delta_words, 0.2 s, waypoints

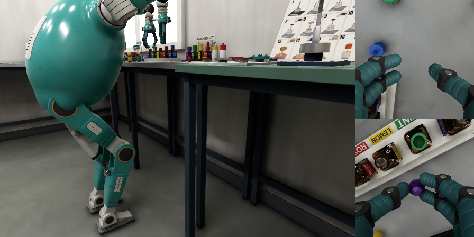R -83 -99 1335, 0 100 0, -18 0 98, 10, tips 0 -14 145, 12 14 146, -12 13 146. L -186 -82 1540, 0 100 0, 74 0 67, 33, tips 0 26 145, 12 -24 146, -12 -24 147. Base. Camera 883, 0 28 96, 100 2 0

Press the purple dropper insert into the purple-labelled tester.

R left 70 down 6 away 39 tipleft 1 close 10t500511496i500489496m500491497 L left 33 down 19 away 86 cw 2 open 1t500499500i500500500m500501500 B500500500
